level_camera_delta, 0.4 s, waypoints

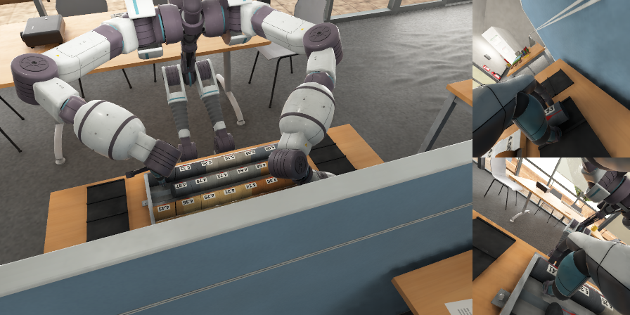R -275 836 751, -3 99 10, -31 -10 95, 41, tips 22 28 153, 30 89 154, 6 90 155. L 269 839 618, 9 100 3, -96 9 -27, 54, tips 21 -21 153, 30 -95 155, 6 -95 154. Base. Camera 873, -1 71 71, 100 1 0

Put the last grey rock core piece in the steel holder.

R501502501500499500486t503529492i499481495m500489497 L500499501500500500501t500500500i500500499m500500500 B500500500
